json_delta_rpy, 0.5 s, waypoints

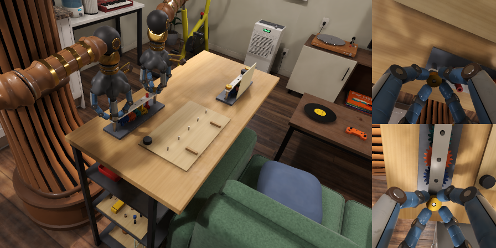R 505 -91 97, 0 0 -100, 73 -69 0, 28, tips 0 -25 179, 24 -4 178, 3 23 179, -23 3 179. L 525 160 98, 0 0 -100, 88 -48 0, 28, tips 0 24 179, 23 -3 178, -4 -24 179, -24 4 179. Camera 1039 -658 703, -30 71 -64, 88 47 11

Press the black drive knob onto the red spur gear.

{"right": {"position": {"x": 12.6, "y": -40.2, "z": 83.4}, "rotation": {"roll": -0.5, "pitch": -9.4, "yaw": 0.1}, "grip": 0.34, "thumb": {"thumb_x": 0.0, "thumb_y": -19.2, "thumb_z": -0.6}, "index": {"index_x": 20.9, "index_y": 2.9, "index_z": 0.3}, "middle": {"middle_x": -2.9, "middle_y": 21.6, "middle_z": -0.6}, "ring": {"ring_x": -21.3, "ring_y": -2.4, "ring_z": 0.0}}, "left": {"position": {"x": 23.6, "y": -45.9, "z": 43.7}, "rotation": {"roll": -6.9, "pitch": -14.8, "yaw": 2.9}, "grip": 0.27, "thumb": {"thumb_x": 0.0, "thumb_y": 11.5, "thumb_z": -0.7}, "index": {"index_x": 12.7, "index_y": 2.3, "index_z": 0.1}, "middle": {"middle_x": 3.3, "middle_y": -12.5, "middle_z": 0.1}, "ring": {"ring_x": -11.9, "ring_y": -2.9, "ring_z": 0.1}}}
